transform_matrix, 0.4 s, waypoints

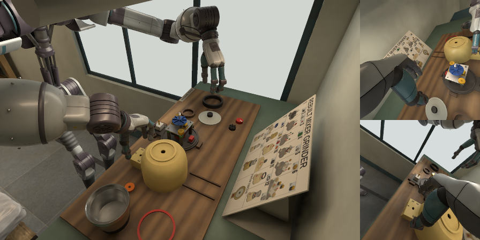R 630 -141 111, 0 0 -100, 0 100 0, 88, tips 22 4 153, 34 112 155, 9 112 154. L 759 187 234, -1 -1 -100, -78 62 0, 67, tips 21 -14 153, 33 -101 155, 9 -102 155. Base. Camera 1026 -508 629, -40 67 -62, 87 50 -2
right matrix: -1.000 0.002 -0.003 0.630 0.002 1.000 0.000 -0.141 0.003 0.000 -1.000 0.111; gripper: 0.088; thumb: 0.022 0.004 0.153; index: 0.034 0.112 0.155; middle: 0.009 0.112 0.154
left matrix: -0.624 -0.782 -0.007 0.759 -0.781 0.624 -0.013 0.187 0.014 -0.003 -1.000 0.234; gripper: 0.067; thumb: 0.021 -0.014 0.153; index: 0.033 -0.101 0.155; middle: 0.009 -0.102 0.155
base: 0.000 0.000 0.000

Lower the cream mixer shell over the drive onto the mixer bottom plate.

right matrix: -1.000 -0.015 -0.004 0.629 -0.015 1.000 0.000 -0.141 0.004 0.000 -1.000 0.102; thumb: 0.022 0.003 0.153; index: 0.034 0.113 0.155
left matrix: -0.690 -0.724 0.001 0.808 -0.724 0.690 -0.001 0.308 0.000 -0.001 -1.000 0.235; index: 0.034 -0.101 0.155
